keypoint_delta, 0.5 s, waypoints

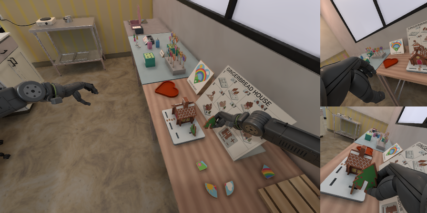R 258 535 386, -36 93 4, -2 -5 100, 3, tips 13 33 104, 18 49 105, 3 49 105, -11 44 102, -23 45 91. L -296 402 436, 39 90 18, -34 32 -88, 45, tips 12 -10 104, 18 -68 106, 4 -68 105, -10 -69 102, -23 -70 92. Base. Camera 702, 0 72 69, 100 0 0

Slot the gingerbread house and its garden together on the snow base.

R453522562502500489494500479t501512495i499492497m500496498r500500500l500500500 L500501499t500500500i500501500m500500500r500500500l500500500 B500500500
